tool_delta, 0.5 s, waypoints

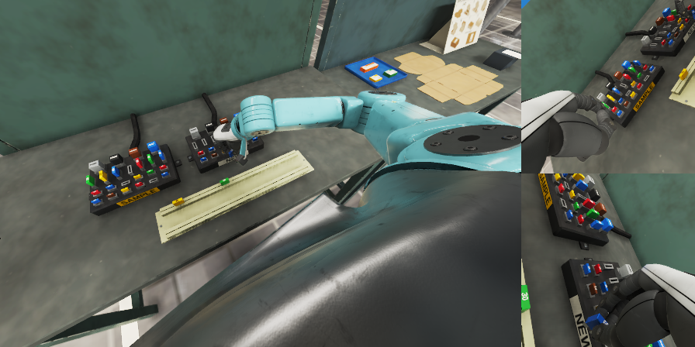R -93 436 368, 6 98 17, -88 -3 48, 4, tips 15 38 124, 24 57 125, 6 56 125. L -428 290 -7, 0 100 0, 21 0 -98, 0, tips 33 -78 95, 29 -110 121, 6 -40 64. Base. Camera 528, 0 84 54, 100 0 0

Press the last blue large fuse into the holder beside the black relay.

R473571498487502435496t502517493i498493497m500492496 Lt500500500i500501500m500500500
